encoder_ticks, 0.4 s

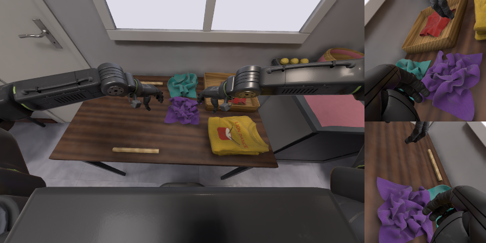R joints 111 51 -120 127 68 -40 41, 449 -102 932, 0 0 -100, 70 71 0, 62, tips 13 2 104, 18 77 105, 3 77 105, -10 77 103, -23 78 91. L joints 85 57 -91 125 68 -54 29, 460 120 931, 0 0 -100, -72 70 0, 50, tips 13 -8 105, 18 -71 106, 3 -71 105, -11 -71 102, -22 -70 93. Torso joints 680. Base. Head 0 58. Camera 122 1 1336, 53 0 -85, 0 -100 0
3307,2632,681,3490,2821,1592,2511,62,13,2,104,18,77,105,3,77,105,-10,77,103,-23,78,91,3020,2700,1013,3467,2823,1431,2382,50,13,-8,105,18,-71,106,3,-71,105,-11,-71,102,-22,-70,93,680,0,0,2048,2049,2707

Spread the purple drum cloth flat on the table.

3259,2597,693,3470,2733,1571,2623,45,13,13,104,18,67,105,3,67,105,-10,68,102,-23,71,92,2994,2661,1005,3443,2758,1429,2449,41,13,-13,105,18,-68,106,3,-66,105,-11,-66,102,-23,-71,92,680,0,0,2048,2050,2706
